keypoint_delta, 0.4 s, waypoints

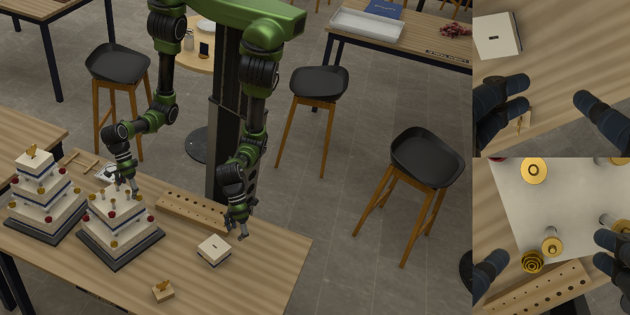R -326 1282 1241, -4 100 2, -65 -4 76, 74, tips 0 -46 146, 12 45 147, -12 45 148. L 94 1261 1036, 0 100 0, 53 0 -85, 38, tips 0 28 145, 12 -27 146, -12 -27 147. Base. Camera 2293, 5 66 75, 100 -7 0

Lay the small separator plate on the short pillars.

R464525639528495442507504554t500471499i500529499m500529499 L500500500503500497498500504t500500500i500500500m500500500 B500500500
